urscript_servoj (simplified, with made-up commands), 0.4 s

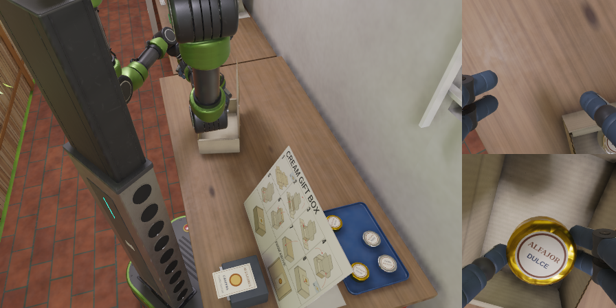R joints -53 12 76 -40 -85 -102, 411 95 137, -4 -9 -99, -91 41 0, 49, tips 0 -32 145, 12 33 147, -12 34 147. L joints 19 -9 103 37 -75 82, 485 303 164, 31 18 -93, 38 -92 -6, 69, tips 0 44 145, 12 -43 147, -12 -42 147. Torso joints 804. Base. Camera -351 -675 1052, 49 46 -74, 65 -76 -4
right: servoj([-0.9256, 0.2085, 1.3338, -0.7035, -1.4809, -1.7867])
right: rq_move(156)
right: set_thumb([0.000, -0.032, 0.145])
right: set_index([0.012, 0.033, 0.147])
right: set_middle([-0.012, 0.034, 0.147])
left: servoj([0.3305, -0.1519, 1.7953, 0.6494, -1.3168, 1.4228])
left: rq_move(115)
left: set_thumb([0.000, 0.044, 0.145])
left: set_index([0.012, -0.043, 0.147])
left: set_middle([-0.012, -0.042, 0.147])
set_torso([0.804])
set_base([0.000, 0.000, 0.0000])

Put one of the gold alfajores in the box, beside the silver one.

right: servoj([-0.9248, 0.2211, 1.2429, -0.7093, -1.4207, -1.7359])
right: rq_move(186)
right: set_thumb([0.000, -0.021, 0.143])
right: set_index([0.012, 0.023, 0.146])
right: set_middle([-0.012, 0.024, 0.145])
left: servoj([0.3300, -0.1517, 1.7952, 0.6485, -1.3168, 1.4234])
left: rq_move(113)
left: set_index([0.012, -0.044, 0.147])
left: set_middle([-0.012, -0.044, 0.147])
set_base([0.000, 0.000, 0.0003])
